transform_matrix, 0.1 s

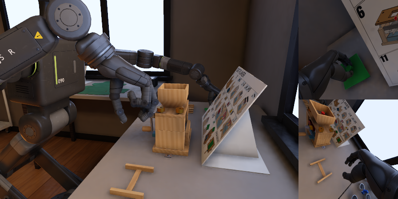R 495 -317 223, 0 0 -100, 84 54 0, 27, tips 15 26 125, 24 68 126, 6 68 125, -10 40 66, -21 39 60. L 715 369 30, 0 -1 -100, -98 -19 0, 14, tips 15 -33 125, 24 -62 126, 6 -62 126, -10 -40 63, -21 -39 57. Base. Camera 640 -703 377, -26 93 -28, 97 26 -2
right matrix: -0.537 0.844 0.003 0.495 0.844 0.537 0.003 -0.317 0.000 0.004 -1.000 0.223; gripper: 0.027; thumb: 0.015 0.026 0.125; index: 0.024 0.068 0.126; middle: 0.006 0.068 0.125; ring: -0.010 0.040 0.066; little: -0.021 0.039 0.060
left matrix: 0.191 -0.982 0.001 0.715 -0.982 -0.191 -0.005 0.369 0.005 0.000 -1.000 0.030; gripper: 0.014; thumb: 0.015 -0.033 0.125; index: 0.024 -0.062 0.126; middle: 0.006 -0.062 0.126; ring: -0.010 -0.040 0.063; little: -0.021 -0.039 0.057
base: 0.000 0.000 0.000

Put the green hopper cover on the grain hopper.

right matrix: -0.537 0.844 0.003 0.495 0.844 0.537 0.003 -0.316 0.001 0.005 -1.000 0.223
left matrix: 0.191 -0.982 0.001 0.715 -0.982 -0.191 -0.005 0.369 0.005 0.000 -1.000 0.039; gripper: 0.000; thumb: 0.016 -0.048 0.120; index: 0.023 -0.055 0.123; middle: 0.005 -0.054 0.122; ring: -0.010 -0.040 0.061; little: -0.020 -0.039 0.055
